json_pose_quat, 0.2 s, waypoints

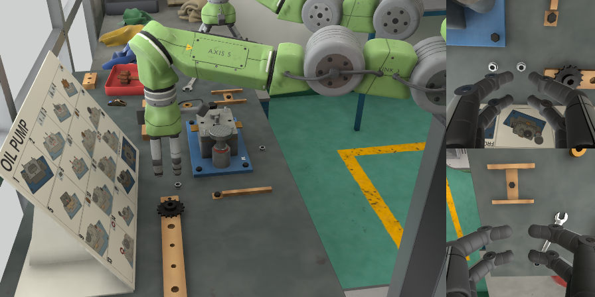R 445 -432 110, 0 0 -100, 100 1 0, 18, tips 18 -17 131, 18 17 130, -18 17 130, -18 -17 130. L 608 35 59, 0 0 -100, -2 100 0, 19, tips 19 17 146, 18 -17 146, -18 -18 146, -18 18 147. Base. Camera 584 834 606, -10 -84 -54, -99 12 -2
{"right": {"position": [0.445, -0.432, 0.110], "rotation": [0.000, 0.703, 0.711, 0.000], "gripper": 0.018, "thumb": [0.018, -0.017, 0.131], "index": [0.018, 0.017, 0.130], "middle": [-0.018, 0.017, 0.130], "ring": [-0.018, -0.017, 0.130]}, "left": {"position": [0.608, 0.035, 0.059], "rotation": [0.001, 0.008, -1.000, 0.001], "gripper": 0.019, "thumb": [0.019, 0.017, 0.146], "index": [0.018, -0.017, 0.146], "middle": [-0.018, -0.018, 0.146], "ring": [-0.018, 0.018, 0.147]}, "base": [0.000, 0.000, 0.000]}

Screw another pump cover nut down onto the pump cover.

{"right": {"position": [0.445, -0.433, 0.110], "rotation": [0.003, 0.704, 0.711, -0.004], "index": [0.018, 0.016, 0.130], "middle": [-0.018, 0.017, 0.131], "ring": [-0.018, -0.016, 0.131]}, "left": {"position": [0.607, 0.033, 0.040], "rotation": [-0.002, 0.005, -1.000, 0.000], "index": [0.018, -0.018, 0.146], "ring": [-0.018, 0.017, 0.147]}}
